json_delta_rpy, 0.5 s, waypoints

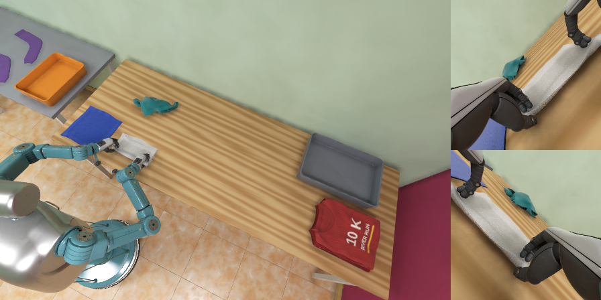R 575 -136 19, 21 2 -98, 97 8 21, 22, tips 15 27 124, 21 63 125, 4 64 125. L 580 73 19, 22 -3 -98, -96 16 -22, 17, tips 15 -30 125, 21 -62 125, 4 -62 125. Base. Camera 251 -697 1296, 43 11 -90, 40 -91 8

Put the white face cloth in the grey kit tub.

{"right": {"position": {"x": 5.1, "y": 0.6, "z": -2.4}, "rotation": {"roll": 0.6, "pitch": -7.0, "yaw": 0.0}, "grip": 0.08, "thumb": {"thumb_x": -0.1, "thumb_y": 7.8, "thumb_z": -0.1}, "index": {"index_x": 0.0, "index_y": -7.5, "index_z": 0.1}, "middle": {"middle_x": 0.0, "middle_y": -7.5, "middle_z": 0.1}}, "left": {"position": {"x": 5.2, "y": -0.6, "z": -2.7}, "rotation": {"roll": -1.2, "pitch": -6.5, "yaw": 0.0}, "grip": 0.00, "thumb": {"thumb_x": 0.3, "thumb_y": -10.8, "thumb_z": -0.3}, "index": {"index_x": 0.0, "index_y": 10.6, "index_z": -0.2}, "middle": {"middle_x": 0.0, "middle_y": 9.8, "middle_z": -0.1}}, "base": {"forward": 0.1, "left": -0.2, "turn_left": 0.0}}
